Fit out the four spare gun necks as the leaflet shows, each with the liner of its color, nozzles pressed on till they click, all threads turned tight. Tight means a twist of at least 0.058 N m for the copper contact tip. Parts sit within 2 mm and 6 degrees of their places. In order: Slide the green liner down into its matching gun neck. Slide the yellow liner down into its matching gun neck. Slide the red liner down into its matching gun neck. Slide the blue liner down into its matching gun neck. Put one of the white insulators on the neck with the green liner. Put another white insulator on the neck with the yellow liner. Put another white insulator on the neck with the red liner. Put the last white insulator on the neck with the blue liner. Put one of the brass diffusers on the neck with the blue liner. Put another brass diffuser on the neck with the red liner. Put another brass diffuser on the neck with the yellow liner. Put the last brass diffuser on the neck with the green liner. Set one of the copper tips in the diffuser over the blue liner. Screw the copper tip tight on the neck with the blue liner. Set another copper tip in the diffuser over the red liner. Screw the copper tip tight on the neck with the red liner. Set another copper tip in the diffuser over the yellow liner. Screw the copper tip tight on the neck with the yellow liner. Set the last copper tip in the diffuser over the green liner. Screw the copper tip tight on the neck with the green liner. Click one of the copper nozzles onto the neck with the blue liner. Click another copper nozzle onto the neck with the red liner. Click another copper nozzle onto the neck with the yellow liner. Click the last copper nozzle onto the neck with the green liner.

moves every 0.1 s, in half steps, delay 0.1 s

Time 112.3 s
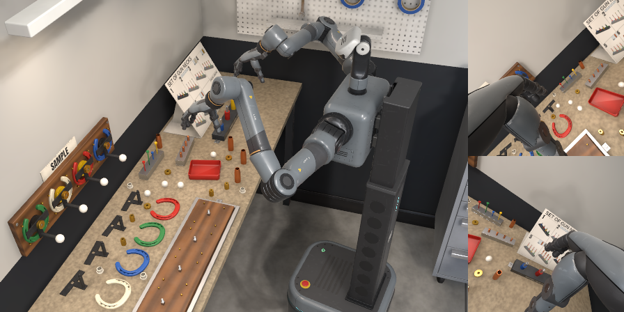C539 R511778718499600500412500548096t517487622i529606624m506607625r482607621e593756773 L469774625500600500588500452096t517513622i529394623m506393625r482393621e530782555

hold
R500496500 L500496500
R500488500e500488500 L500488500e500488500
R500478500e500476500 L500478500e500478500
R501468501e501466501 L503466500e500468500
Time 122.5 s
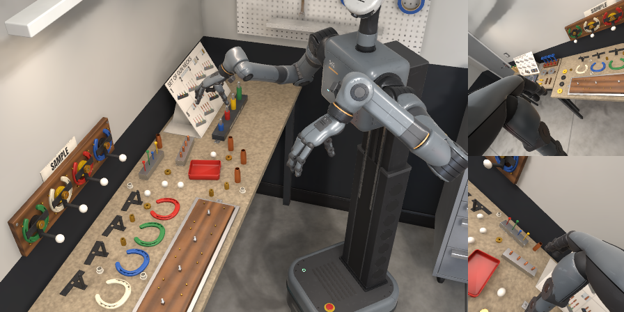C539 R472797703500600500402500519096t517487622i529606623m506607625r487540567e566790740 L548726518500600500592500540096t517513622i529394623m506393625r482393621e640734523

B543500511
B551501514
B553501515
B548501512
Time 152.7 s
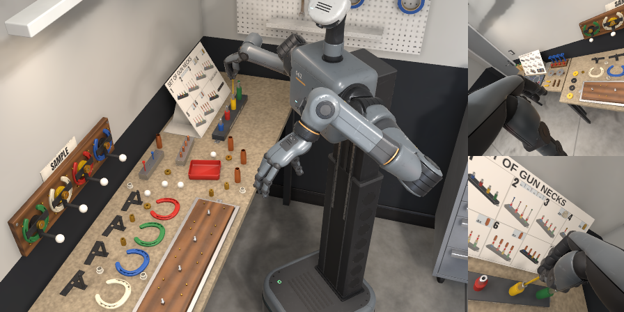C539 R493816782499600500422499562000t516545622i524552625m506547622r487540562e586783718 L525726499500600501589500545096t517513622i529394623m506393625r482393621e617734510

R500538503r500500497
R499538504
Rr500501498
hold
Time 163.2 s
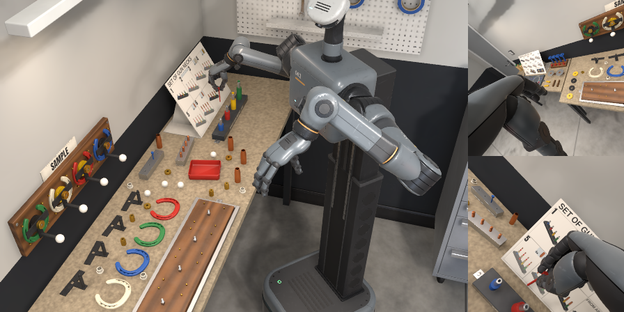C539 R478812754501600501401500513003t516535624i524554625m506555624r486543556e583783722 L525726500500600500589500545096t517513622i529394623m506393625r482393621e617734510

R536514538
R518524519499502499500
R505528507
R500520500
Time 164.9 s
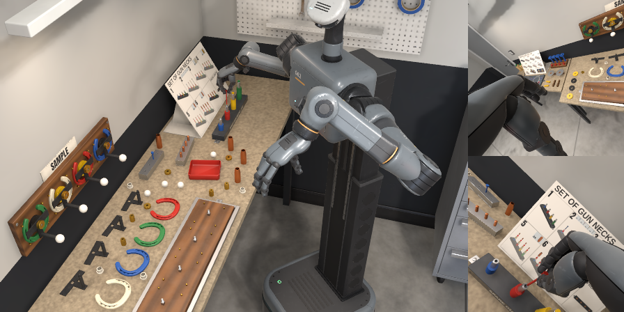C539 R485821761496600499401496515003t516535624i524554625m506555624r486543556e589783717 L525726500500600500589500545096t517513622i529394623m506393625r482393621e617734510

R500508500
R500508500
R500508500
R500510500
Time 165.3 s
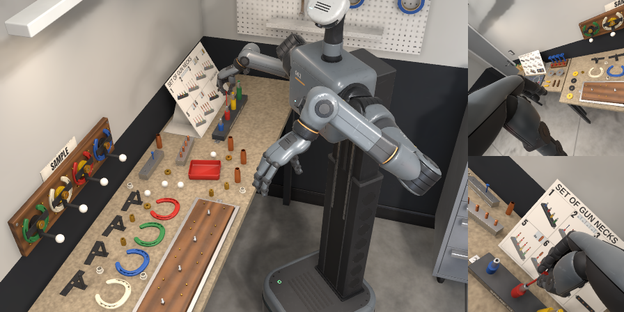C539 R485823761496600499401496515003t516535624i524554625m506555624r486543556e588783716 L525726500500600500589500545096t517513622i529394623m506393625r482393621e617734510

R500508500
hold
Rt502511497i499493498
R500506500t502512496i499493497
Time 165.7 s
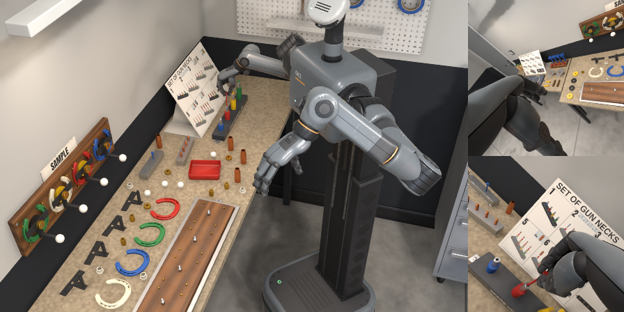C539 R485824761495600499401496515003t516535623i524554625m506555624r486543556e588783716 L525726500500600500589500545096t517513622i529394623m506393625r482393621e617734510

Rt502513496i499492497m500495498
R500504500499500499500t501510497i500494498m500496499
R500500500t500503499i500498499m500499499
R500498500t500499500i500501500m500501500
Rt500499500i500501500m500501500
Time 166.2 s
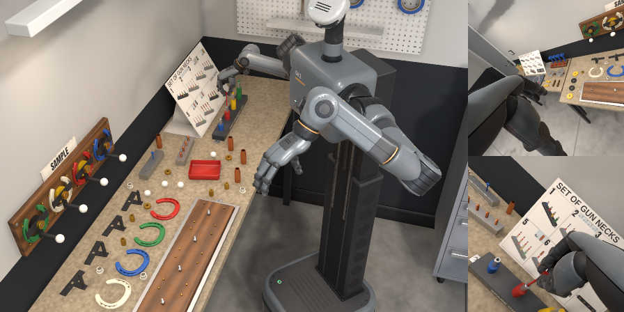C539 R485824761496600499401496515004t516535624i524554625m506555624r486543556e588783716 L525726500500600500589500545096t517513622i529394623m506393625r482393621e617734510

R500498500t500498500i500502500m500502500
R499496501501500496500t500498500i500502500m500503500
R499494501504500493500t500495500i501507500m500506500r500499502
R499490501t500495500i501509499m500506500r500499505
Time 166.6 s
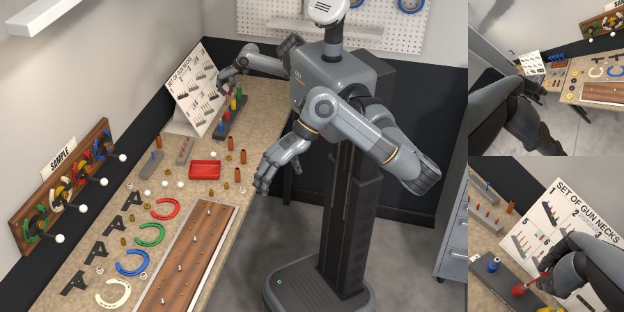C539 R485823761498600499401498515009t516532624i524557625m506558624r486543556e588783717 L525726500500600500589500545096t517513622i529394623m506393625r482393621e617734510

R500486500t500497500i501506499r500498506
R501484501499500499500t501500500r500498506
R501484501t501505500i500497500m500498500r500499506
R500488500t500506500m500496500
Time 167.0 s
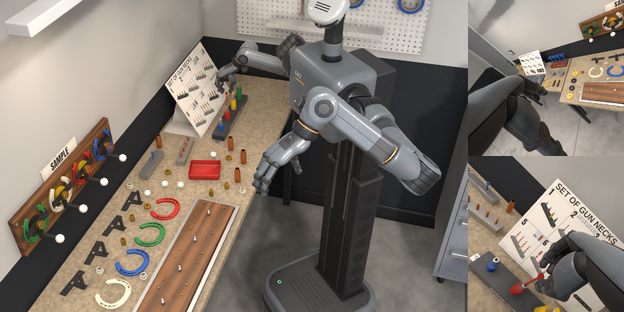C539 R485820762500600500401500515018t517529624i525564624m506563624r487540563e588782719 L525726500500600500589500545096t517513622i529394623m506393625r482393621e617734510

R500492500t500506500i500496500m500496500
Rt500505500i500496500m500496500
Rt500505500i500496500m500496500
R500502500t500505500i500496500m500495500
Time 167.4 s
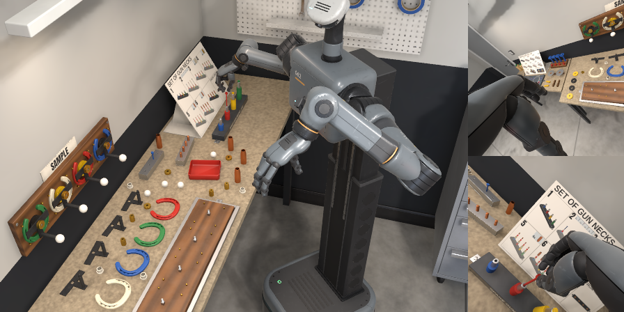C539 R485819762500600499401500515006t517536624i525559624m506558624r487540567e588781719 L525726500500600500589500545096t517513622i529394623m506393625r482393621e617734510

R500504500t500505500i500496500m500495500
R500506500t500504500i500496500m500495500
R500508500i500495500
R501512499t500506498i500497499m500498499
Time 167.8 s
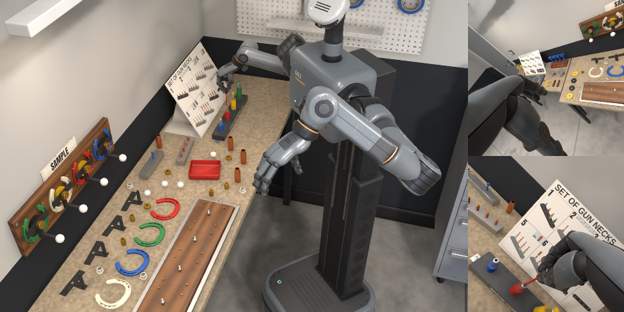C539 R485820762500600499401500515000t517541624i524555625m506552625r487540567e588782719 L525726500500600500589500545096t517513622i529394623m506393625r482393621e617734510

R504514498t502519492i499491496m500492495r500500498
R506514500t504531485i499485493m500486492r500500497
R506518500t507540475i498479489m500481488r500500497
R506524500t508539474i498477488m500481488r500500497
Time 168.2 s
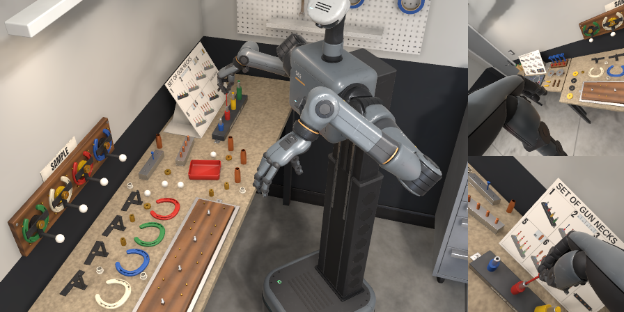C539 R486821761499600500401499515000t516546622i524554624m506550623r487540564e588782718 L525726499500600501589500545096t517513622i529394623m506393625r482393621e617734510

R504530501t508538475r500500497
R503534503r500500497
R500534503r500500497
R502530504
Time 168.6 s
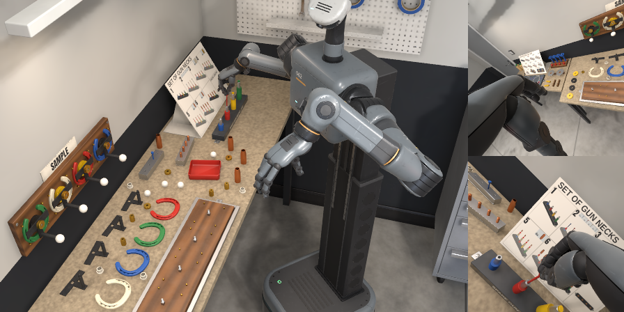C539 R486823761499600500401499515000t516547622i524554624m506549623r487540561e589782717 L525726499500600501589500545096t517513622i529394623m506393625r482393621e617734510

R502524504r500501497
hold
hold
R499526504r500501499
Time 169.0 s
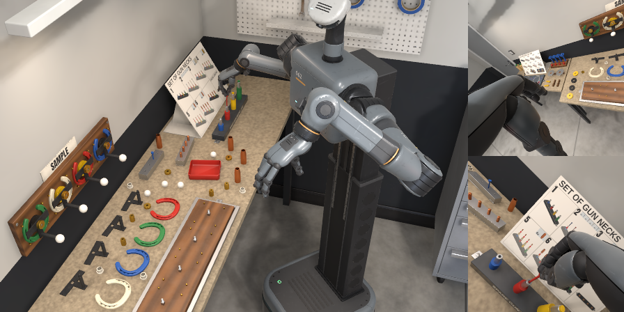C539 R486824761499600500401499515000t516547622i524554624m506549623r487541558e588783717 L525726499500600501589500545096t517513622i529394623m506393625r482393621e617734510

R495532506
R496540504r500501499
R499544504
R500548503
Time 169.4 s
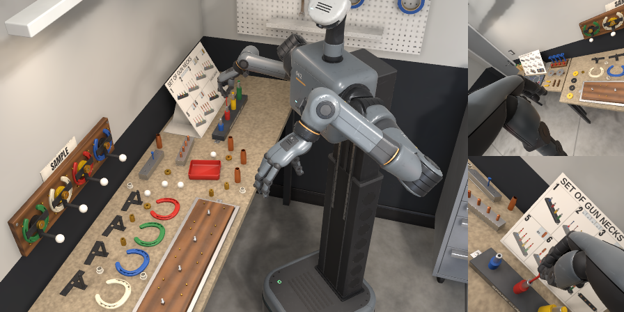C539 R485827761499600500401499515000t516548622i524554625m506549623r486542556e588783717 L525726499500600501589500545096t517513622i529394623m506393625r482393621e617734510

R501550501
R501550501
R500552503
R501552501
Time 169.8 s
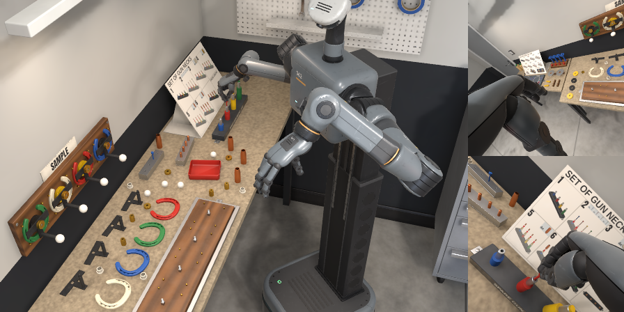C539 R485833761499600500401499515000t516548622i524554625m506549623r486542556e587785716 L525726499500600501589500545096t517513622i529394623m506393625r482393621e617734510

R500550500
R499544501
R500540500
hold
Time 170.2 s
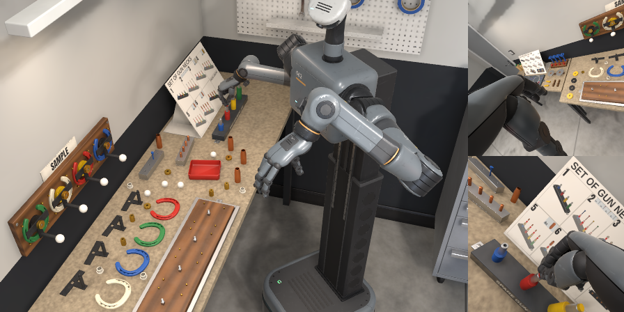C539 R485838761499600500401499515000t516548622i524554625m506549623r486542556e586786715 L525726499500600501589500545096t517513622i529394623m506393625r482393621e617734510

hold
hold
R500508500
R499488499t508536476i498478489m500483489
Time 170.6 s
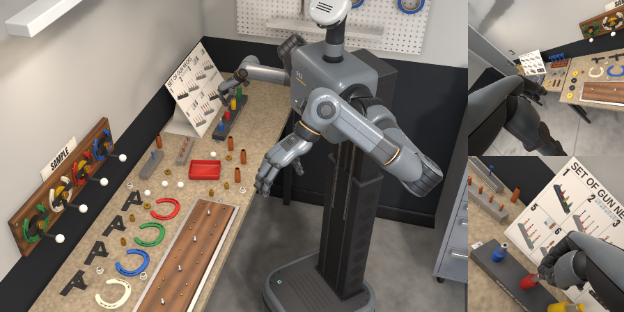C539 R485838761499600501401499515000t516548622i524554625m506549623r486542556e586786714 L525726499500600501589500545096t517513622i529394623m506393625r482393621e617734510

R490466493499498499500t505525485i499485492m500490493r500499502
R482450484500496500500t502501497i500500498m500505499r500499505
R467454468500496500500t501483502i501510500m500515501r500496507
R449464451501496501500t500482502i501510501m500515502r500498507
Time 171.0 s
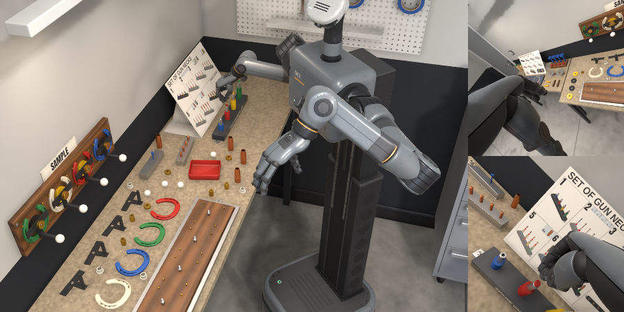C539 R482831759500600500401500514000t517546621i524556624m506552622r487541560e586785716 L525726500500600500589500545096t517513622i529394623m506393625r482393621e617734510

R435478441500496500500r500500506e457524499
R423490436500496500500m500504501
R420496433500496500500i500501500
R424498431500496500500
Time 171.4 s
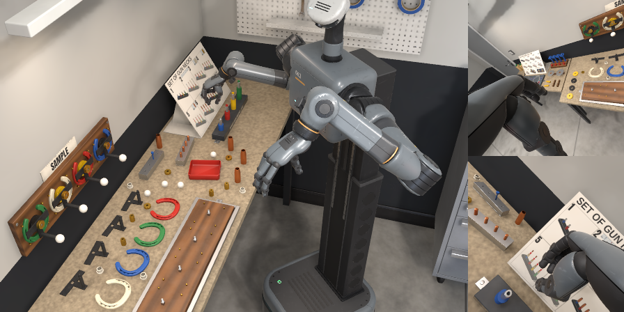C539 R468826746500600500401500511019t517530623i525565625m506565625r487540567e578789717 L525726500500600500589500545096t517513622i529394623m506393625r482393621e617734510

R424498431500496500500t500499500
R426500430500496500500
R424502431500496500500
R422502432500496500500
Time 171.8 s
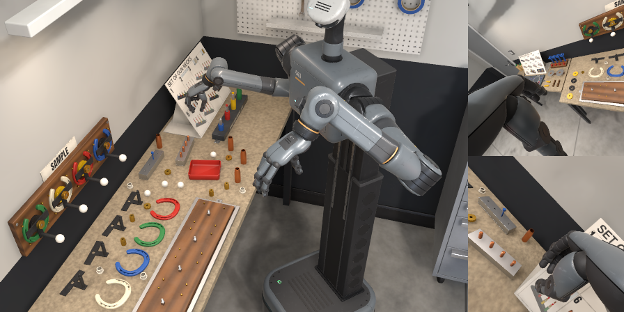C539 R451826731500600500400500507020t517529623i525565625m506565625r487540567e564794717 L525726500500600500589500545096t517513622i529394623m506393625r482393621e617734510

R422502432500496500500
R424502431
R426500430500496503500
R424500431
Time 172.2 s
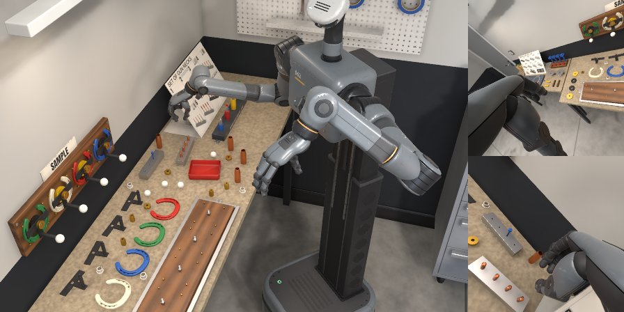C539 R434826715501600500400501505020t517529623i525565625m506565625r487540567e547797714 L525726500500600500589500545096t517513622i529394623m506393625r482393621e617734510

R424504431500496500500
R424506431500496500500
R427512434500496500500
R433520440499496501500
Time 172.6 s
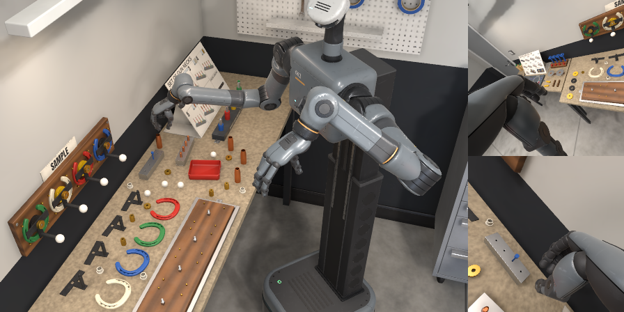C539 R417827700501600500400501502020t517529623i525565625m506565625r487540567e531798708 L525726500500600500589500545096t517513622i529394623m506393625r482393621e617734510

R448528453500494503500
R466536466
R482538484500498500500
R494536495500498500500
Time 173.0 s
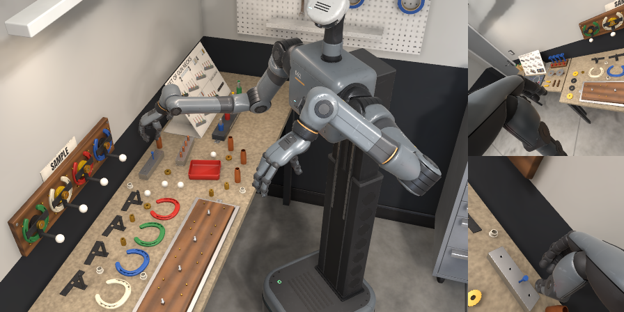C539 R407834691500600500400500499020t517529623i525565625m506565625r487540567e520797702 L525726500500600500589500545096t517513622i529394623m506393625r482393621e617734510

R500522500
hold
hold
R498514493
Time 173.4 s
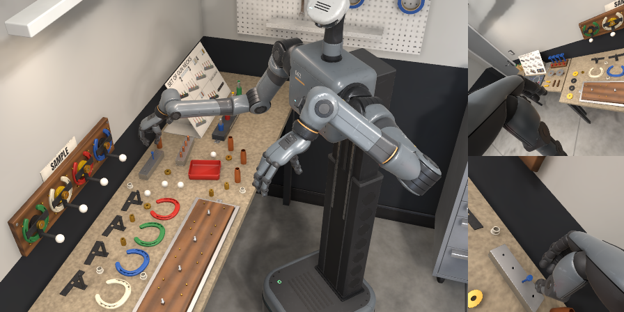C539 R406837691500600500400500498020t517529623i525565625m506565625r487540567e519797701 L525726500500600500589500545096t517513622i529394623m506393625r482393621e617734510

R495530490
R495540493
R497542497
R499538499
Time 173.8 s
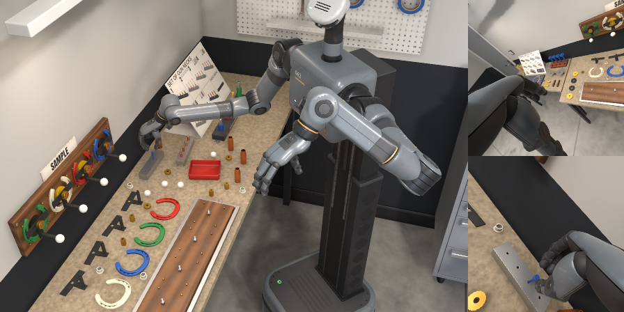C539 R406844689500600500400500498020t517529623i525565625m506565625r487540567e519797700 L525726500500600500589500545096t517513622i529394623m506393625r482393621e617734510

R501528499t500502500i500497500m500497500
R503518500t500504500i499494500m500495500
Rm500495500
R500502500t500504501i499494500m500495500
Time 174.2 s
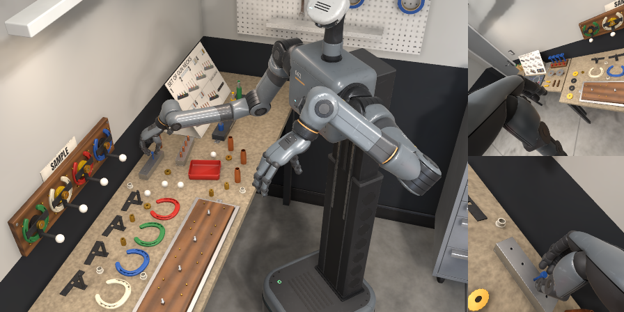C539 R406850689500600500400500498014t517531623i525561625m506562625r487540567e519798698 L525726500500600500589500545096t517513622i529394623m506393625r482393621e617734510

Ri499494500m500495500
Rt500504500i499494500m500494500
Rt500506500i499494500m500494500
Rt500503499i500497499m500499499
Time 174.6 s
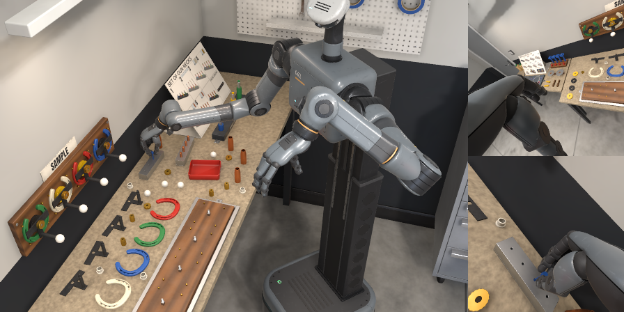C539 R405850689500600500400500498005t516534624i524555626m506556625r487540567e519798698 L525726500500600500589500545096t517513622i529394623m506393625r482393621e617734510

Rt501508497i500496498m500498498r500500499
Rt502513496i500494497m500496497r500500497
Rt502515495i500496497
Rt502512496i500498498r500500497
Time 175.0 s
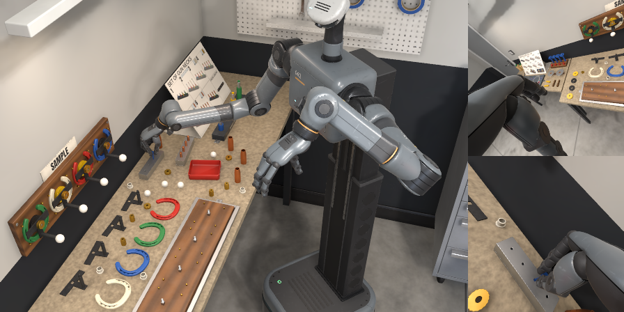C539 R405850689500600500400500498003t516534624i524552625m506555624r487540565e519798698 L525726500500600500589500545096t517513622i529394623m506393625r482393621e617734510

Ri500496497r500500497
R501496501t502509497r500500497
R500480500i499493498r500500497
R501460501
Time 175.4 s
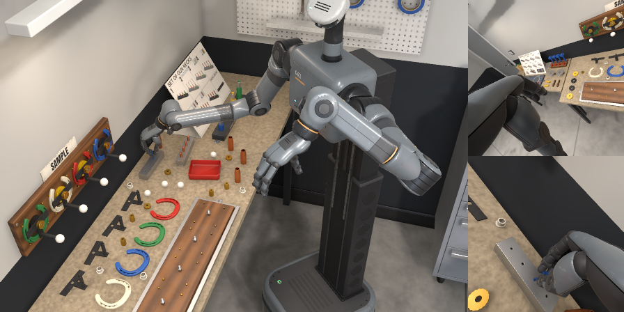C539 R406849689500600500400500498003t517536623i524555625m506556624r487540561e519798698 L525726500500600500589500545096t517513622i529394623m506393625r482393621e617734510

R510446507500498500500r500501497
R523444516500496500500
R546448533500496500500t501511497m500495498r500501498
R569458549501496499500t501512497i499493497r500501498
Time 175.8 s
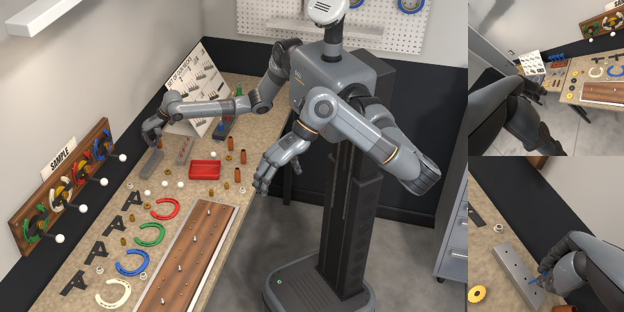C539 R409838692500600501400500496003t517536623i524554625m506555624r487541558e521798702 L525726500500600500589500545096t517513622i529394623m506393625r482393621e617734510

R582466558501494499500t501513496i499492497m500494497
R587472562500494497500r500501499
R587474562500494497500
R587474562501494499500
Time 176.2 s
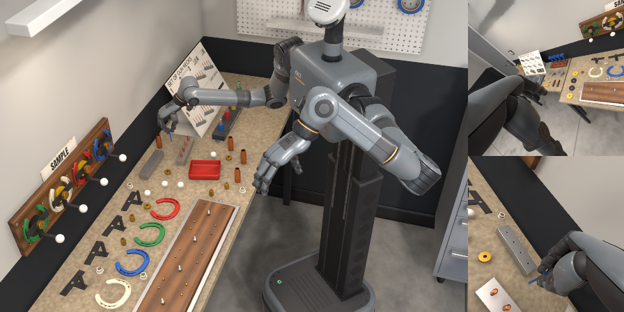C539 R427831704501600501400501492002t517536624i524554625m506555624r486543556e537798711 L525726500500600500589500545096t517513622i529394623m506393625r482393621e617734510

R588476561501494499500
R588476561
R587474562500496497500
R587474562500494497500
